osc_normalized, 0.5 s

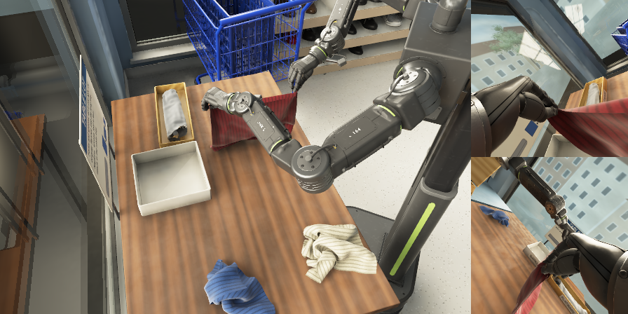R 422 29 1087, 20 36 -91, 44 80 41, 0, tips 11 33 106, 15 45 106, 3 41 107, -11 38 102, -23 39 92. L 649 222 1087, 52 -14 -84, -81 22 -54, 0, tips 13 -34 104, 17 -41 105, 2 -40 107, -11 -38 103, -24 -40 92. Base. Camera 128 1064 1906, 31 -60 -74, -90 -43 -3

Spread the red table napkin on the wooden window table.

[-0.156, 0.187, -0.239, -0.045, 0.016, -0.019, 1.00, 0.000, 0.000, 0.000, 0.000, 0.000, 0.000, 0.000, 0.000, 0.000, 0.000, 0.000, 0.000, 0.000, 0.000, 0.000, -0.155, 0.183, -0.236, 0.010, 0.058, -0.001, 1.00, 0.000, 0.000, 0.000, 0.000, 0.000, 0.000, 0.000, 0.000, 0.000, 0.000, 0.000, 0.000, 0.000, 0.000, 0.000, 0.000, 0.000, 0.000]
